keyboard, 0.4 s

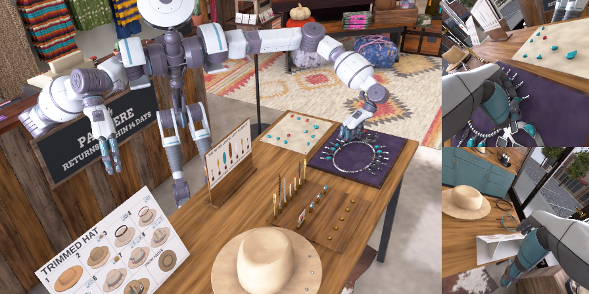R -418 678 1001, 0 100 0, 27 0 -96, 119, tips 21 -14 152, 30 130 154, 6 130 155. L 517 1050 1512, 0 100 2, 91 0 42, 0, tips 24 -43 133, 27 -71 136, 9 -55 85. Base. Camera 1067, -6 56 83, 100 10 0

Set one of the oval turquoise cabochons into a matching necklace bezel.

L> r3 z4 thumb 0 3 0 index -1 -6 0 middle 0 0 2
